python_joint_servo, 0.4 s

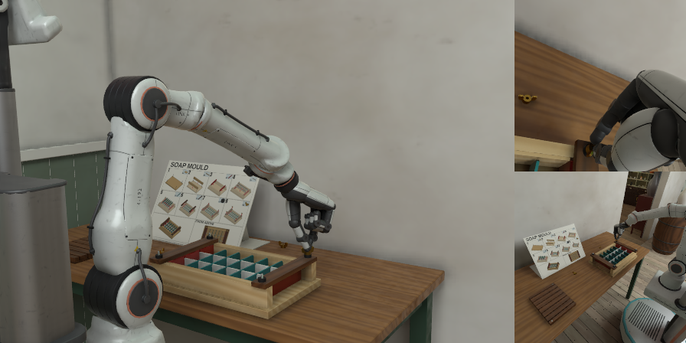R joints 7 3 113 -27 32 22, 640 -87 121, 4 0 -100, 93 -38 3, 0, tips 12 60 174, 25 76 176, 9 63 91, -15 60 81, -31 59 73. Torso joints 400. Base. Camera -652 -774 558, 83 54 -16, 54 -84 -2
arm.servo_j([0.128, 0.047, 1.978, -0.479, 0.550, 0.375])
arm.gripper.move(0.000)
arm.move_thumb(0.012, 0.060, 0.174)
arm.move_index(0.025, 0.076, 0.176)
arm.move_middle(0.009, 0.063, 0.091)
arm.move_ring(-0.015, 0.060, 0.081)
arm.move_little(-0.031, 0.059, 0.073)
torso.move(0.400)
base.move(0.000, 0.000, 0.000)

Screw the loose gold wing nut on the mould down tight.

arm.servo_j([0.033, 0.085, 1.938, -0.872, 0.766, 0.906])
arm.move_thumb(0.022, 0.058, 0.174)
arm.move_index(0.023, 0.078, 0.177)
arm.move_middle(0.009, 0.063, 0.092)
arm.move_ring(-0.015, 0.061, 0.082)
arm.move_little(-0.030, 0.058, 0.074)
